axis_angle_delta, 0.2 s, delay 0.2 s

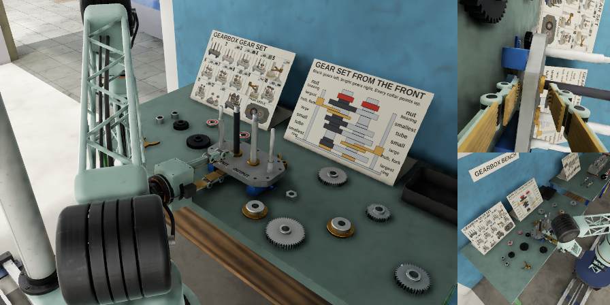R 598 344 55, 99 -1 -14, 14 0 99, 50. Camera -160 -394 798, 61 57 -55, 69 -73 0

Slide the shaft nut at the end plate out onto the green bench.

position: 1.6 -0.1 -0.5; rotation: 0.07 0.03 1.00 0.6
